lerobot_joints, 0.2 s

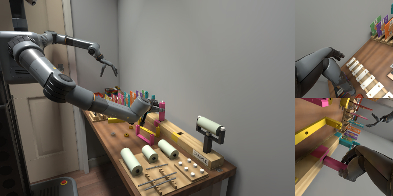R joints 27 61 -51 70 0 32 -18, 698 -330 109, 94 5 -32, -6 100 0, 16, tips 17 30 123, 25 63 124, 6 63 124, -14 43 56. L joints 62 94 -69 106 -99 43 -152, 560 290 208, 0 0 -100, -99 12 0, 96, tips 17 13 122, 29 -106 123, 6 -107 125, -18 -107 121. Torso joints 692. Base. Camera 201 -1204 476, 41 87 -29, 91 -42 2
{"right_j1.pos": 27.2, "right_j2.pos": 61.4, "right_j3.pos": -51.2, "right_j4.pos": 70.1, "right_j5.pos": 0.1, "right_j6.pos": 31.8, "right_j7.pos": -17.5, "right_grip.pos": 17, "right_thumb_x.pos": 16.7, "right_thumb_y.pos": 30.4, "right_thumb_z.pos": 123.1, "right_index_x.pos": 25.0, "right_index_y.pos": 62.9, "right_index_z.pos": 124.3, "right_middle_x.pos": 5.6, "right_middle_y.pos": 62.8, "right_middle_z.pos": 124.0, "right_ring_x.pos": -13.6, "right_ring_y.pos": 43.2, "right_ring_z.pos": 56.1, "left_j1.pos": 61.9, "left_j2.pos": 94.0, "left_j3.pos": -68.9, "left_j4.pos": 106.4, "left_j5.pos": -99.2, "left_j6.pos": 43.4, "left_j7.pos": -151.9, "left_grip.pos": 100, "left_thumb_x.pos": 16.9, "left_thumb_y.pos": 12.6, "left_thumb_z.pos": 122.0, "left_index_x.pos": 29.1, "left_index_y.pos": -106.0, "left_index_z.pos": 123.5, "left_middle_x.pos": 5.6, "left_middle_y.pos": -106.9, "left_middle_z.pos": 124.6, "left_ring_x.pos": -18.0, "left_ring_y.pos": -107.0, "left_ring_z.pos": 121.0, "t1.pos": 692.3, "forward.pos": 0.0, "left.pos": 0.0, "turn_left.pos": 0.0}

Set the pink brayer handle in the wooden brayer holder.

{"right_j1.pos": 27.2, "right_j2.pos": 60.6, "right_j3.pos": -51.3, "right_j4.pos": 69.3, "right_j5.pos": 0.1, "right_j6.pos": 32.2, "right_j7.pos": -18.0, "right_grip.pos": 1, "right_thumb_x.pos": 19.9, "right_thumb_y.pos": 57.0, "right_thumb_z.pos": 112.8, "right_index_x.pos": 24.0, "right_index_y.pos": 49.1, "right_index_z.pos": 119.4, "right_middle_x.pos": 5.6, "right_middle_y.pos": 50.1, "right_middle_z.pos": 118.4, "right_ring_x.pos": -13.4, "right_ring_y.pos": 43.3, "right_ring_z.pos": 56.2, "left_j1.pos": 61.9, "left_j2.pos": 94.1, "left_j3.pos": -68.9, "left_j4.pos": 106.4, "left_j5.pos": -99.2, "left_j6.pos": 43.4, "left_j7.pos": -152.0, "left_grip.pos": 100, "left_thumb_x.pos": 16.8, "left_thumb_y.pos": 12.6, "left_thumb_z.pos": 122.0, "left_index_x.pos": 29.1, "left_index_y.pos": -106.0, "left_index_z.pos": 123.5, "left_middle_x.pos": 5.6, "left_middle_y.pos": -106.9, "left_middle_z.pos": 124.6, "left_ring_x.pos": -18.0, "left_ring_y.pos": -107.0, "left_ring_z.pos": 121.0, "t1.pos": 692.3, "forward.pos": 0.0, "left.pos": 0.0, "turn_left.pos": 0.0}
